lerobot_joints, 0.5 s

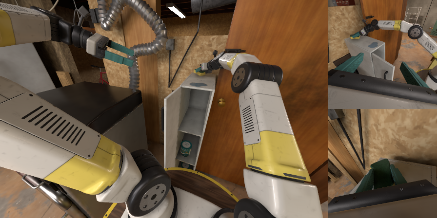R joints -16 51 -3 45 35 28 133, 934 124 1241, 75 53 -40, 57 -82 0, 46. L joints -32 -31 -64 93 32 88 82, 366 363 1379, 57 -72 -38, -82 -53 -23, 110. Camera -52 37 1426, 80 33 -51, 38 -92 0
{"right_j1.pos": -16.4, "right_j2.pos": 50.6, "right_j3.pos": -3.1, "right_j4.pos": 44.5, "right_j5.pos": 35.4, "right_j6.pos": 28.4, "right_j7.pos": 133.5, "right_grip.pos": 42, "left_j1.pos": -32.4, "left_j2.pos": -30.9, "left_j3.pos": -63.7, "left_j4.pos": 92.7, "left_j5.pos": 31.6, "left_j6.pos": 88.4, "left_j7.pos": 82.0, "left_grip.pos": 100}

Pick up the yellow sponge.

{"right_j1.pos": -4.5, "right_j2.pos": 30.2, "right_j3.pos": 20.0, "right_j4.pos": 85.0, "right_j5.pos": 43.0, "right_j6.pos": -0.6, "right_j7.pos": 117.7, "right_grip.pos": 41, "left_j1.pos": -32.4, "left_j2.pos": -30.8, "left_j3.pos": -63.7, "left_j4.pos": 92.7, "left_j5.pos": 31.6, "left_j6.pos": 88.4, "left_j7.pos": 82.0, "left_grip.pos": 100}
